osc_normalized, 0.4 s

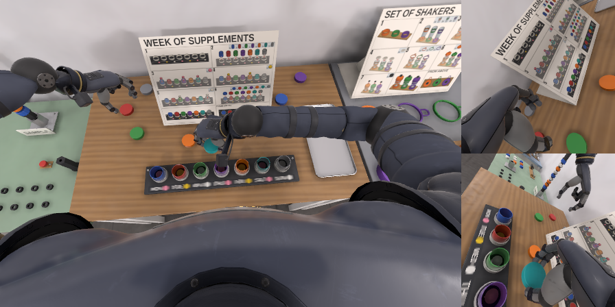R 366 34 99, 1 1 -100, 49 87 1, 43, tips 15 15 124, 25 72 125, 6 72 125, -10 41 57, -22 41 52. L 520 300 152, 0 0 -100, -77 64 0, 58, tips 15 -10 124, 24 -83 126, 6 -83 125, -10 -40 66, -21 -39 60. Base. Head -6 69. Camera 106 -5 674, 36 -4 -93, -10 -100 0

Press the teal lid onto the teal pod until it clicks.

[-0.196, -0.523, 0.023, 0.003, -0.005, -0.039, 0.42, 0.000, 0.000, 0.000, 0.000, 0.000, 0.000, 0.000, 0.000, 0.000, 0.002, 0.011, -0.005, -0.004, 0.011, -0.010, 0.000, 0.000, 0.000, 0.000, 0.000, 0.000, -0.21, 0.000, 0.000, 0.000, 0.000, 0.000, 0.000, 0.000, 0.000, 0.000, 0.000, 0.000, 0.000, 0.000, 0.000, 0.000, 0.000, 0.000, 0.000, 0.000, 0.000]
